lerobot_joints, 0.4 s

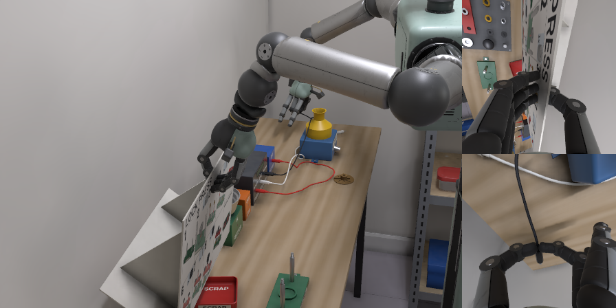R joints 74 83 -106 74 -49 2 24, 414 -689 84, 14 -10 -98, 50 86 -2, 1, tips 0 -12 129, 23 91 139, 0 7 130, -23 86 141. L joints 139 73 -126 110 -74 5 -61, 549 418 400, 41 -5 -91, 90 -11 41, 0, tips 0 9 144, 23 -7 146, 0 -7 146, -23 -7 146. Torso joints 848. Base. Camera 336 1607 1056, 13 -89 -44, -99 -13 -4
{"right_j1.pos": 73.7, "right_j2.pos": 82.8, "right_j3.pos": -106.2, "right_j4.pos": 73.6, "right_j5.pos": -49.4, "right_j6.pos": 1.7, "right_j7.pos": 23.7, "right_grip.pos": 0, "right_thumb_x.pos": 0.0, "right_thumb_y.pos": -11.6, "right_thumb_z.pos": 128.7, "right_index_x.pos": 23.0, "right_index_y.pos": 90.9, "right_index_z.pos": 138.7, "right_middle_x.pos": 0.0, "right_middle_y.pos": 6.8, "right_middle_z.pos": 130.5, "right_ring_x.pos": -23.0, "right_ring_y.pos": 85.9, "right_ring_z.pos": 141.2, "left_j1.pos": 138.7, "left_j2.pos": 72.8, "left_j3.pos": -126.2, "left_j4.pos": 110.4, "left_j5.pos": -73.9, "left_j6.pos": 4.6, "left_j7.pos": -60.6, "left_grip.pos": 0, "left_thumb_x.pos": 0.0, "left_thumb_y.pos": 9.3, "left_thumb_z.pos": 144.2, "left_index_x.pos": 23.0, "left_index_y.pos": -6.6, "left_index_z.pos": 145.9, "left_middle_x.pos": 0.0, "left_middle_y.pos": -6.6, "left_middle_z.pos": 145.9, "left_ring_x.pos": -23.0, "left_ring_y.pos": -6.7, "left_ring_z.pos": 146.0, "t1.pos": 847.9, "forward.pos": 0.0, "left.pos": 0.0, "turn_left.pos": 0.0}

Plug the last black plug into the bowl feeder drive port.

{"right_j1.pos": 79.2, "right_j2.pos": 86.8, "right_j3.pos": -99.8, "right_j4.pos": 90.9, "right_j5.pos": -57.2, "right_j6.pos": -11.2, "right_j7.pos": 30.3, "right_grip.pos": 0, "right_thumb_x.pos": 0.0, "right_thumb_y.pos": -6.3, "right_thumb_z.pos": 125.7, "right_index_x.pos": 23.0, "right_index_y.pos": 86.0, "right_index_z.pos": 141.2, "right_middle_x.pos": 0.0, "right_middle_y.pos": -1.6, "right_middle_z.pos": 125.6, "right_ring_x.pos": -23.0, "right_ring_y.pos": 78.8, "right_ring_z.pos": 144.3, "left_j1.pos": 138.8, "left_j2.pos": 73.1, "left_j3.pos": -126.1, "left_j4.pos": 110.6, "left_j5.pos": -73.9, "left_j6.pos": 4.4, "left_j7.pos": -60.6, "left_grip.pos": 0, "left_thumb_x.pos": 0.0, "left_thumb_y.pos": -15.4, "left_thumb_z.pos": 128.5, "left_index_x.pos": 23.0, "left_index_y.pos": 5.4, "left_index_z.pos": 140.3, "left_middle_x.pos": 0.0, "left_middle_y.pos": 5.2, "left_middle_z.pos": 140.3, "left_ring_x.pos": -23.0, "left_ring_y.pos": 5.3, "left_ring_z.pos": 140.3, "t1.pos": 847.9, "forward.pos": -0.1, "left.pos": 0.1, "turn_left.pos": 0.0}
